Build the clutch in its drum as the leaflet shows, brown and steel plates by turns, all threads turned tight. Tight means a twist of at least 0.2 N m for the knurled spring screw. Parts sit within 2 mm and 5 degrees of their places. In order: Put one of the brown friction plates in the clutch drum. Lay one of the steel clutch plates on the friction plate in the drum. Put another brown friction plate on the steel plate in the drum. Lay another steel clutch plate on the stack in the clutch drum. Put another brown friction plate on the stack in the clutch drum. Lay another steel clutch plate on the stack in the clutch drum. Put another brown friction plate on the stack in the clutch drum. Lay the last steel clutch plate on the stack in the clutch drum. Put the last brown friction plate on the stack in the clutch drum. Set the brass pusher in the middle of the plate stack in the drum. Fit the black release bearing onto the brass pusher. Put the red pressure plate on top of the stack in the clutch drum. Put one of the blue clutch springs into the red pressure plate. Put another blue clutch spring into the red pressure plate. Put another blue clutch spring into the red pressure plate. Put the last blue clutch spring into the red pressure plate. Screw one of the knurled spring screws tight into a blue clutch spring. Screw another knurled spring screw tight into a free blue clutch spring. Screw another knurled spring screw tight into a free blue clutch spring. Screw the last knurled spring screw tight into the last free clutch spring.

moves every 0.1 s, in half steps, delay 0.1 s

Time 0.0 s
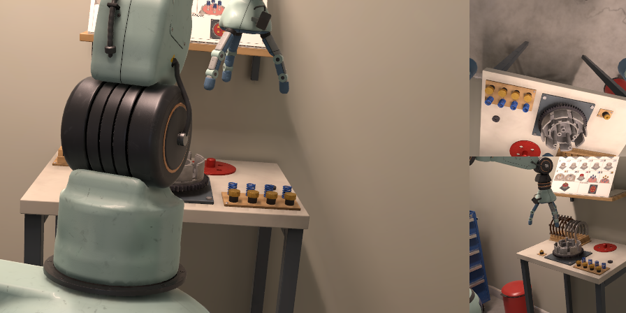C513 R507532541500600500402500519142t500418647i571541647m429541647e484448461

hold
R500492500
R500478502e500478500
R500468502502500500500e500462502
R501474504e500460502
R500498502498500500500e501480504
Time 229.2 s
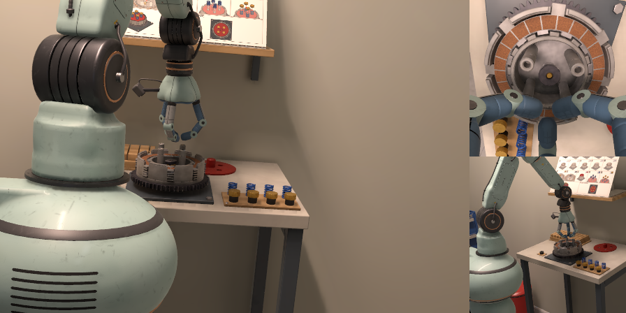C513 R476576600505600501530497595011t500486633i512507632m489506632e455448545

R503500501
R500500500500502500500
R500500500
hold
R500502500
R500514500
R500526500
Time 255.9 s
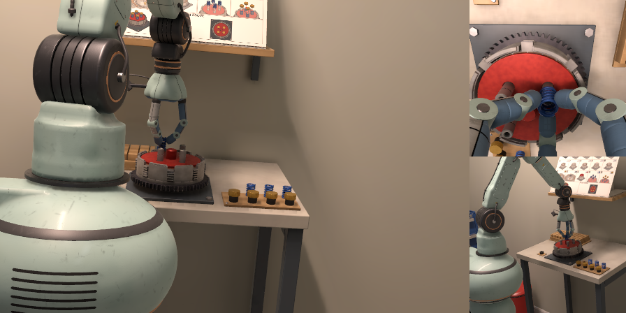C513 R466576605500600500540500592016t500484646i514508646m487507646e453450549

R500512500
R500510500
R500510500i490493494
R500508500
R500506500
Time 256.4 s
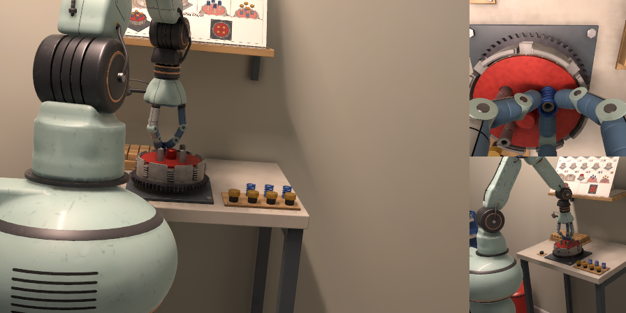C513 R466579605500600500540500592016t500484646i515508646m487507646e453451551

R500500500
hold
hold
Ri489495495m510494495
hold
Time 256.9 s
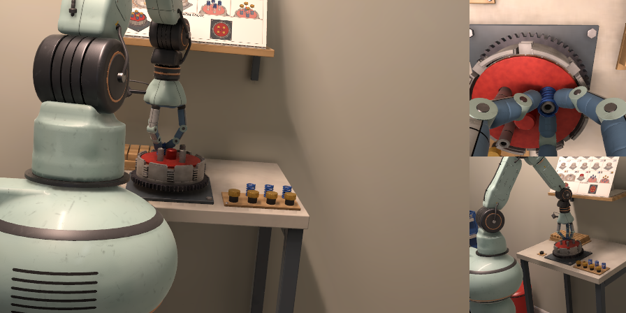C513 R466579605500600500540500592016t500484646i515507646m487507646e453451551

hold
Rt500506498i492496497m507495497
Rt500502499i498499499m502499499
Rt500499500i501500500m499501500
Rt500497500i503501500m497502500
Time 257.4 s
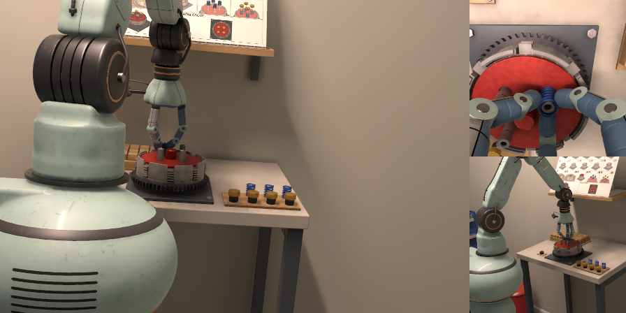C513 R466579605500600500540500592016t500484646i515508646m487507647e453451551

Rt500495500i504502500m495503500
Rt500494500i505503500m494503500
Rt500496500i502502500m496502500
hold
Ri500501500
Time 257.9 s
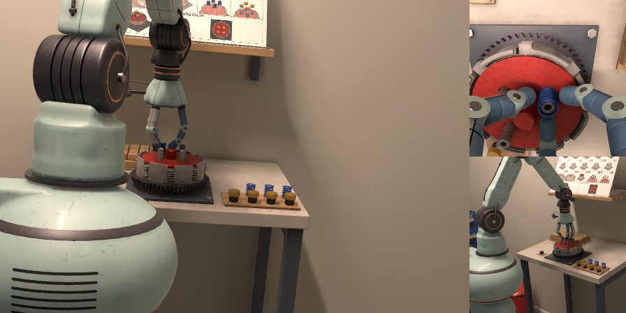C513 R466579605500600500540500592029t500477646i520511646m481511647e453451551

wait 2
R500488500
R504478498
R523468497500506500500
R544468491500514500500
R575478487498522501500
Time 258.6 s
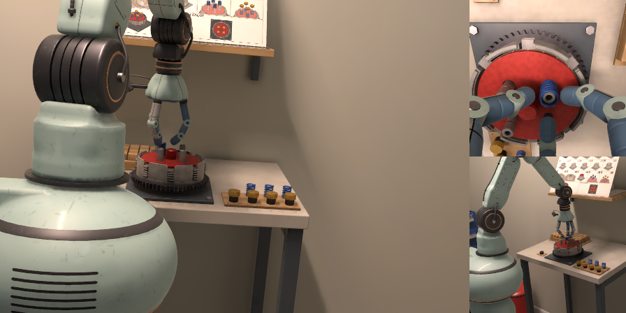C513 R468575605500600500542500591030t500477646i520511646m480511647e453449548

R599496482497530499500
R609516480499534498500
R609530480499536498500
R606542482499534498500
R601550481501534497500
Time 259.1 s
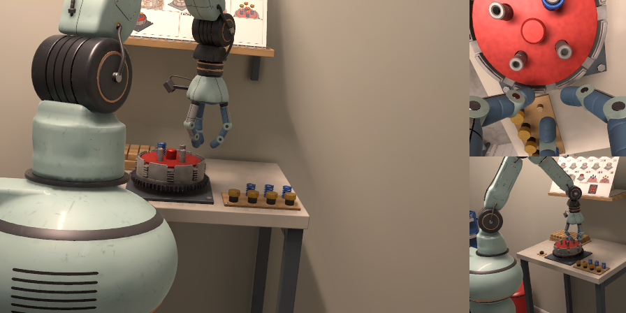C513 R493575600499600500565501576030t500477646i520511646m480511647e464451548

R597554481501534497500
R589552483501532497500
R565538489499522498500
R541524493499514498500
R518512496
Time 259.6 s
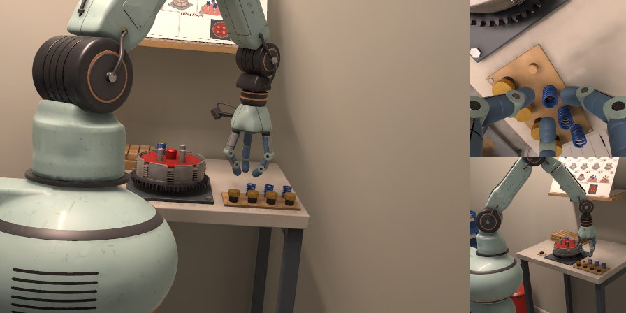C513 R517588596500600500584501555030t500477646i520512646m480511647e479461554

hold
R500500500
hold
hold
R498506501
R497514499
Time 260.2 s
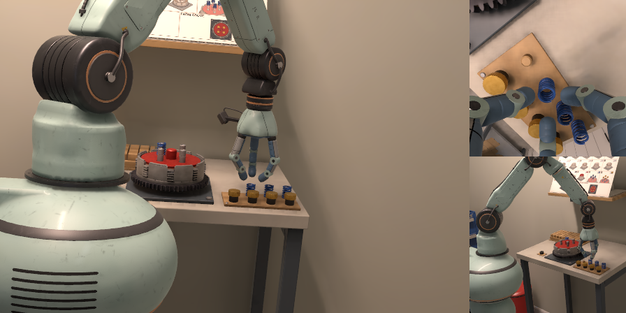C513 R520590596500600500585500552030t500477646i520512646m480511647e481462554

R499522498
R499522498
R500518500
R500514500
hold
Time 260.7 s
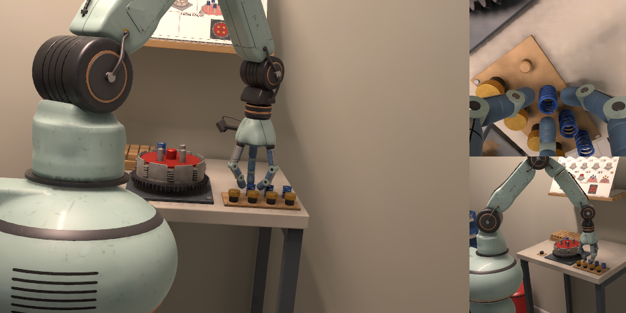C513 R519595595500600500585500552030t500477646i520512646m480511647e483464556

R500502500
Rt500506500i495497500m504498500
Rt500510500i491495500
Rt500505500i496498500m504498500
Rt500505500i495497500m504497500
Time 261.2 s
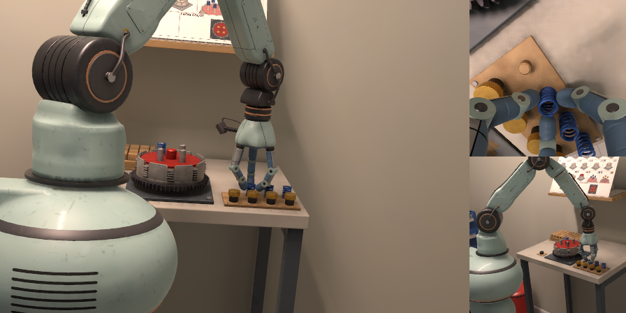C513 R519596595500600500585500552020t500484647i515509647m483510647e483465557

Rt500499500i500500499m504497500
Rt500502499i497498498m503499499
Rt500506497i492496496m506497496
Rt500508497i491495496m507496496
Rt500507497
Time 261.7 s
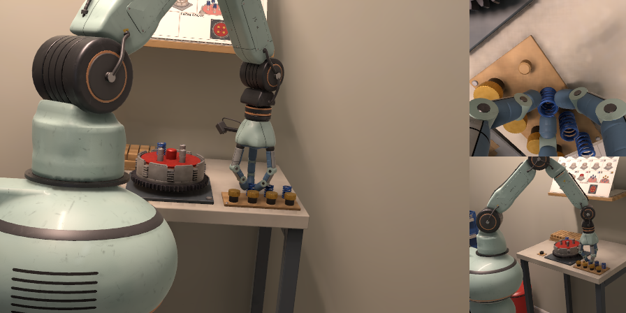C513 R519595595500600500585500552017t500484647i515508646m485509647e483465557

hold
hold
R500494500m507495496
R497486499
R490472498500498500500i492495496
R478462499500496500500
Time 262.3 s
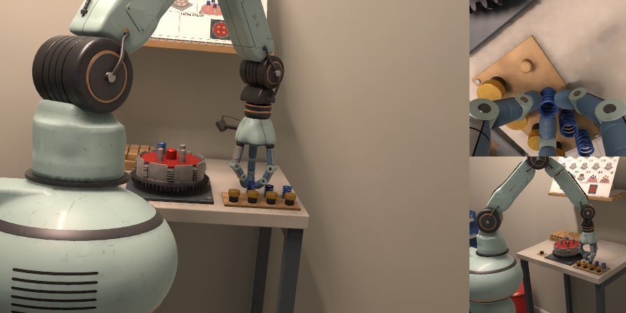C513 R519593595500600500585500553016t500485646i514508646m485509646e482464556

R453452499500492500500
R430446496500486500500
R412442493500482500500
R405442492500482500500
R403444493501482502500t500508496i490494495m509495495
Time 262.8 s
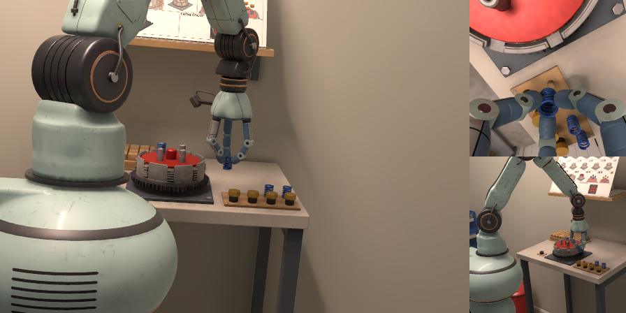C513 R505581594501600500579499561016t500485646i514508646m485508646e470453549

R400448496499480503500i490493495m510495495
R396462498498480501500
R394474499498480501500t500508496
R410490498501484502500
R432504499501488502500
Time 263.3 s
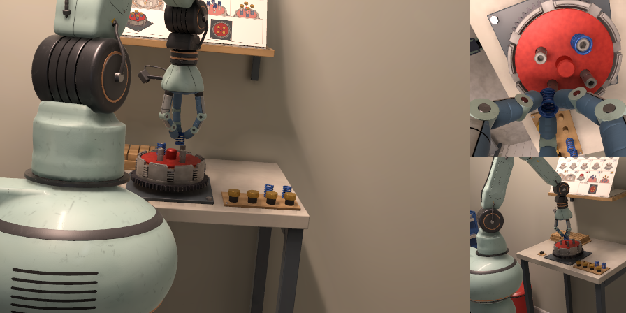C513 R475569593502600500566499575016t500485646i514508646m486509646e454444537

R461508502499492503500
R483508501
hold
R500502500
hold
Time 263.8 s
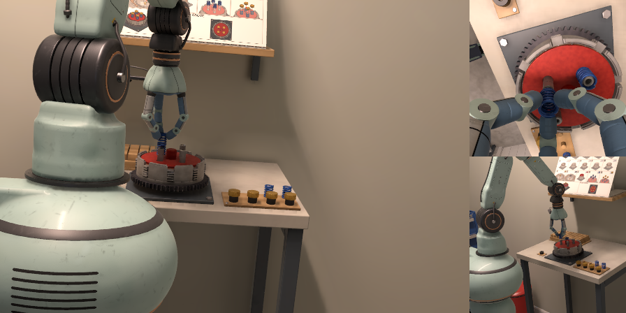C513 R467570593501600500562500578016t500485646i514508646m486509646e451444537

hold
Ri489494494m509494495
R500504500503500501500
R500506500503500503500
R500508500
R500508500501500502500
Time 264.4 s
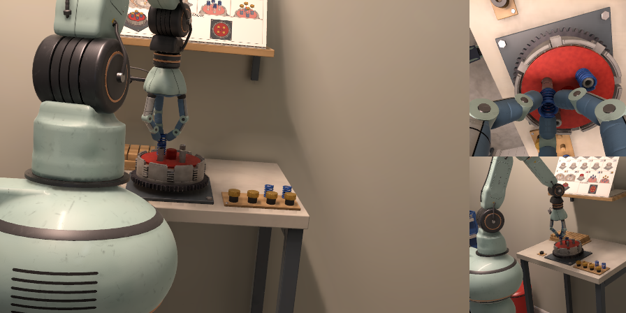C513 R467571593499600502562499578016t500485646i514508646m485508646e451444537

R500510500
R500510500
R500510500
R500510500
R500510500
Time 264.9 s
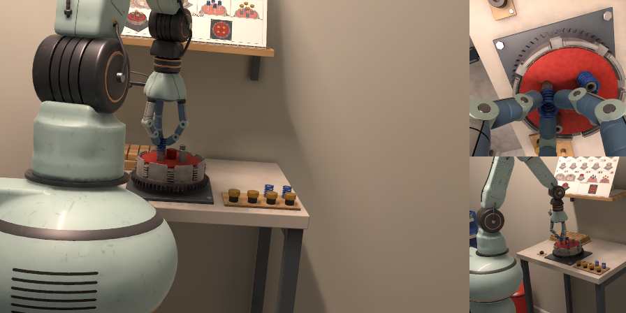C513 R467574593499600502562499578016t500485646i514508646m485508646e452445539

R500510500
R500510500
R500510500
R500512500
R500512500
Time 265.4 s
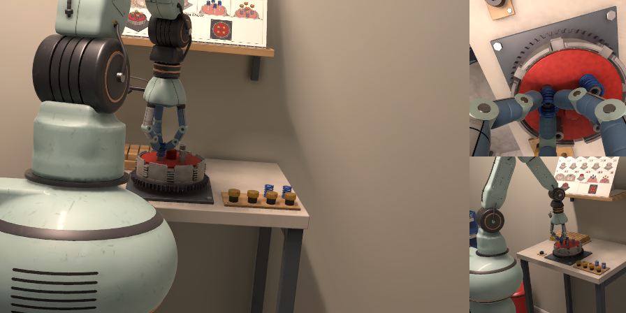C513 R467577593499600502562499578016t500485646i514508646m485508646e452446541

R500510500
R500508500
R500508500i490493494
R500506500
hold
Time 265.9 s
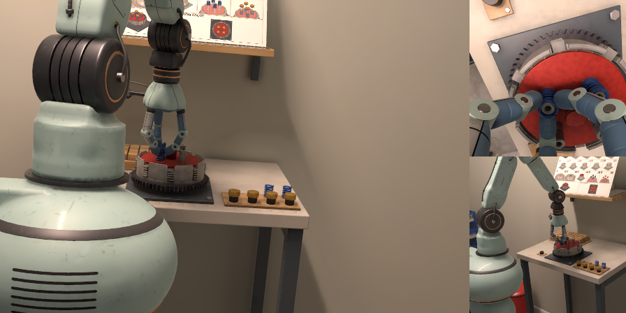C513 R467579593499600502562499578016t500485646i514508646m486508646e453447543

R500500500
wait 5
Rt500505498i494496497m505497498
Rt500501500i499500500m501500500
Rt500498500i502501500m498501500
Rt500496500i503502500m497502500
Rt500495500i504502500m496502500
hold
Rt500497500
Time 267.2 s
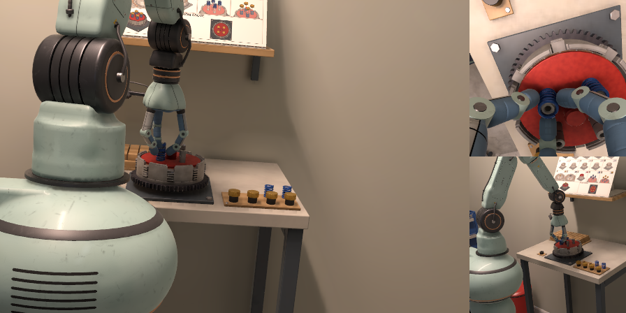C513 R467579593499600502562499578022t500482646i516509646m483510646e453447543

Rt500498500i502501500
hold
Rt500499500
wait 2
R500490500
R502480499
R518470501502502499500
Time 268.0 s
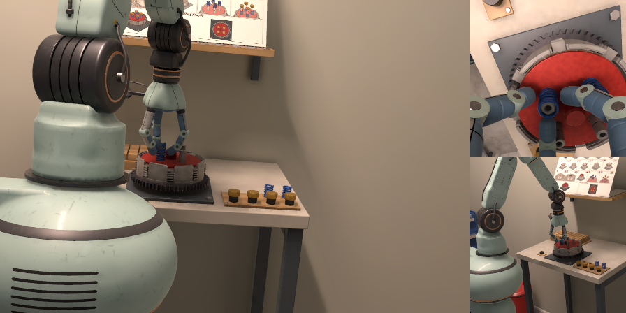C513 R467579593499600502562499578029t500477646i520511646m481511646e453446543

R538468503500506500500
R568480505500510500500
R592496505500514500500
R603512505499516498500
R607524505499518498500
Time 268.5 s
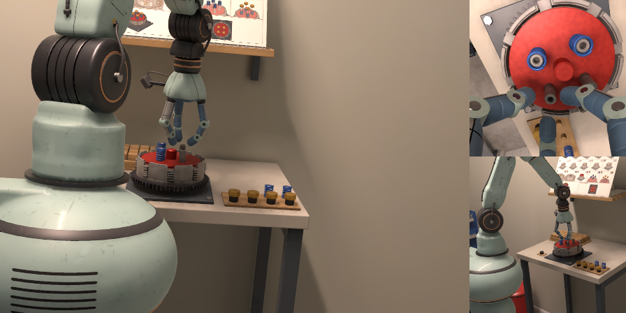C513 R481573594498600503568499574029t500477646i520511646m481511646e457446540

R604532507499518498500
R604538507499516498500
R601540506499516498500
R603542505499518498500
R596540505498516496500
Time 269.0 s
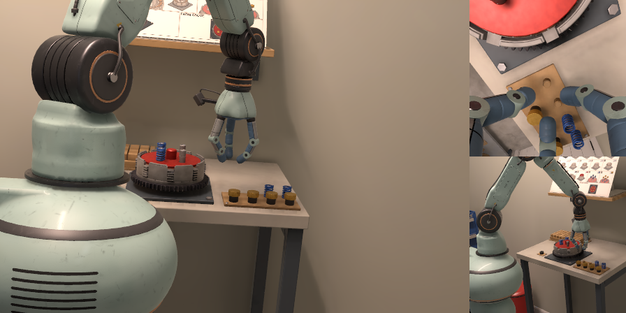C513 R509581595499600502579500562029t500477646i520511646m481511646e473455549

R586536506498514496500
R563528505499510498500
R540518502499506498500
R518508501
hold
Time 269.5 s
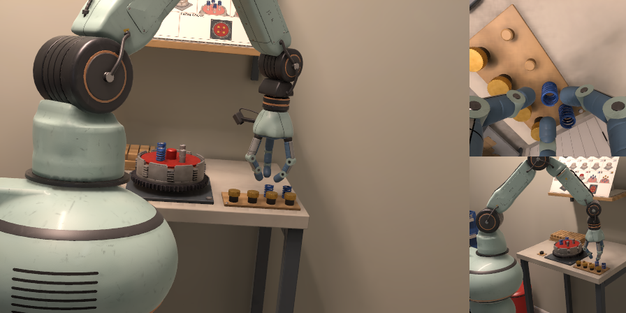C513 R529590597500600500585500553029t500477646i520511646m481511646e486465555

hold
R500512500
R499524498
R499526498
R500522500
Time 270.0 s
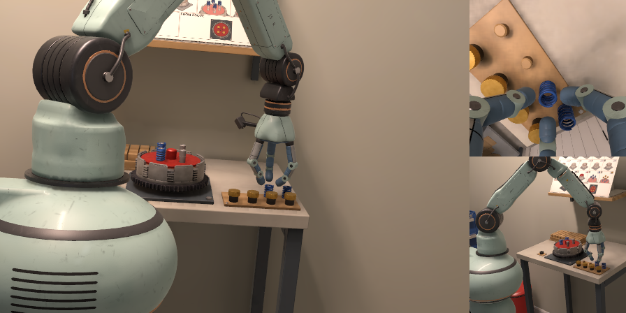C513 R530592596500600500585500552029t500477646i520511646m481511646e487467555

R500514500
hold
hold
Rt500505500i495497500m504497500
Rt500501500i498499500m501499500
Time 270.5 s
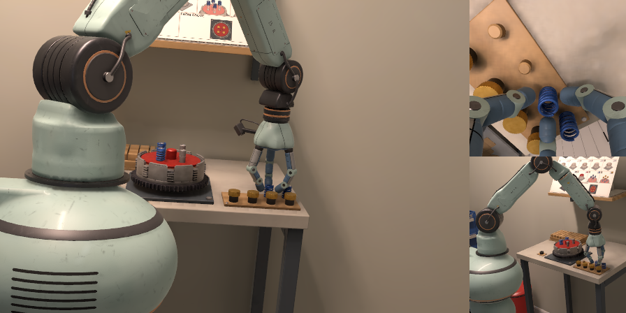C513 R530596596501600500585499552029t500478646i520511646m481511646e488468557

Rt500505499i494497498m506497498
Rt500504500i496498500m504498500
hold
Rt500499500i501501500m499501500
Rt500502499i496498498m503498498
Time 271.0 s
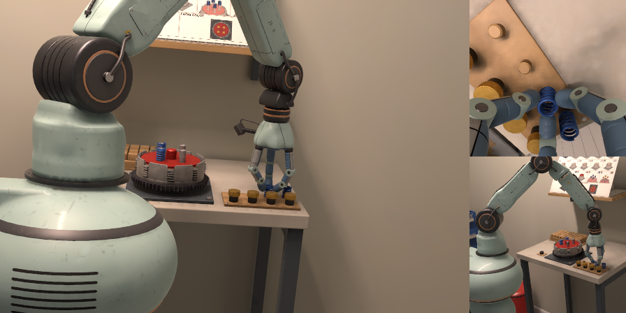C513 R530595596501600500585499552019t500483647i515509647m485509646e488468557

Rt500505497i492495495m507496496
Rt500508496i490494495m509495495
Rt500507497
Ri492496496
hold
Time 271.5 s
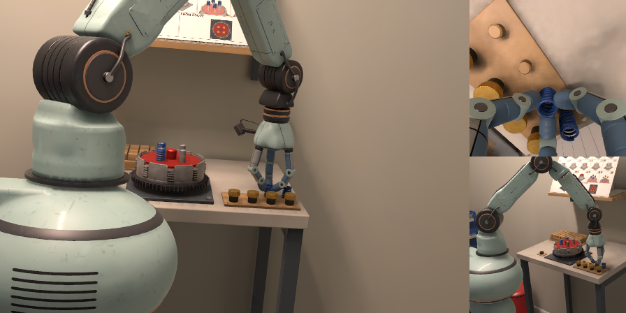C513 R530596596501600500585499552016t500484645i514508645m486508645e488468557

hold
R500494500
R498486501500502500500
R490474502500504500500
R477464503500508500500
R452458510500518500500
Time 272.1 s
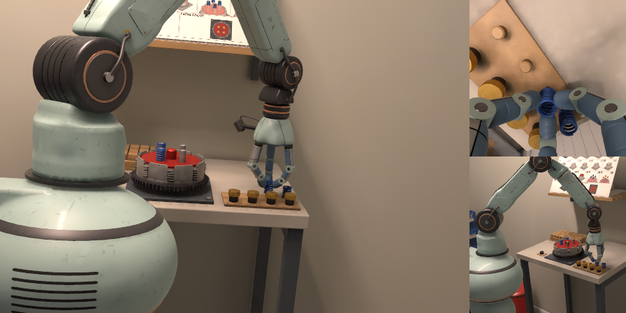C513 R530593596501600500586499552016t500484646i514508645m486508645e487466556

R427454517501530502500
R409452521501536502500
R400452520500540500500
R400454520500540500500
R400454520499540503500
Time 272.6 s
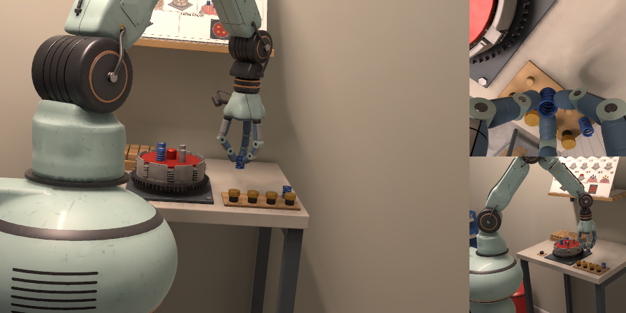C513 R509580601501600501596499526016t500484646i514508645m486508645e472456552

R400456520499540503500
R401464520501538502500
R415478516501532502500
R435490511501524502500
R464500507501514502500
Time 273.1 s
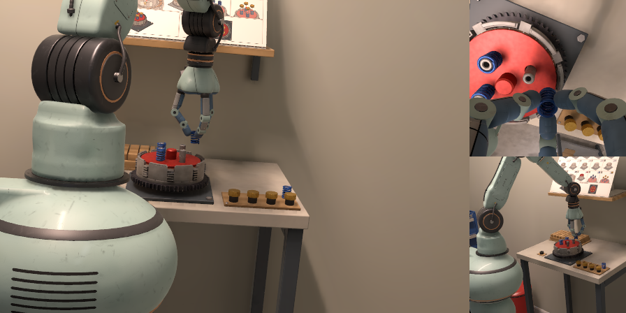C513 R483570606501600500600499492016t500484646i514508645m486508645e458449547

R486504502499506503500
Ri491496496m507495497
R500502500
hold
hold
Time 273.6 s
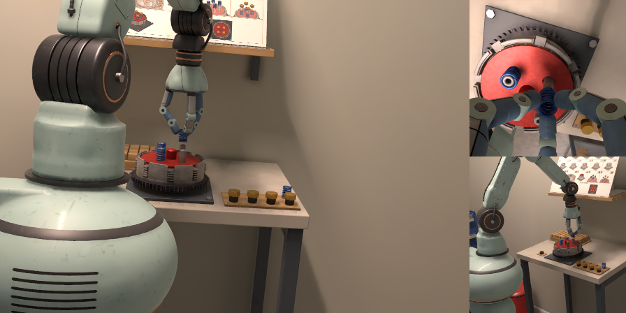C513 R478570607500600500599500485016t500484646i514508645m486508645e456449547

hold
R501502502
R501504502
R501506502
R500506500
R500508500501500502500
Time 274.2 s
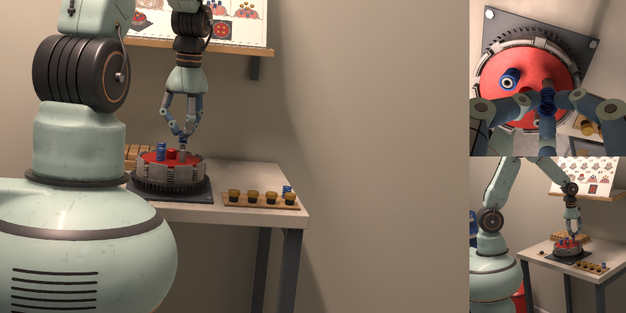C513 R478571607500600500599500485016t500484646i513508645m486508645e457450548

R500510500
R502510499
R502510499
R500512500
R500512500
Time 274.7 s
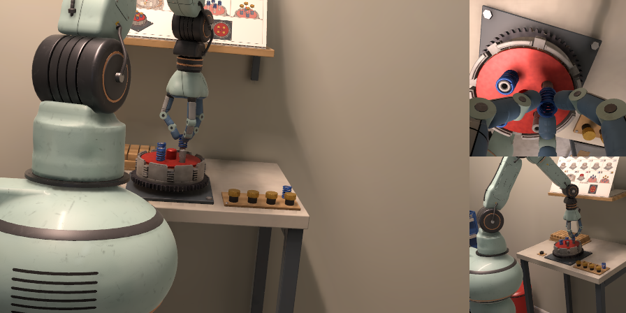C513 R478574607499600500599501485016t500484646i513508645m486508645e457450549

R500510500
R500510500
R500510500
R500510500i493495496m509495495
R500510500
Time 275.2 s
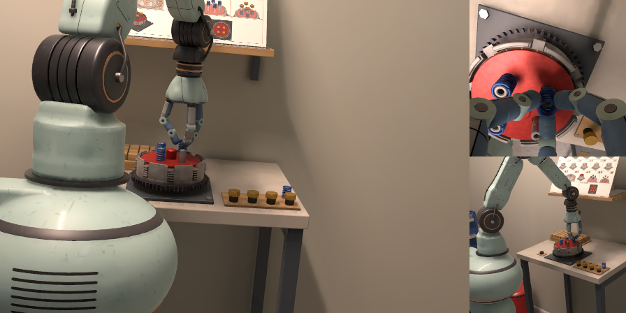C513 R478577607499600500599501485016t500484646i513508645m486508645e458452551

R500510500
R500510500
R500508500
hold
R500500500
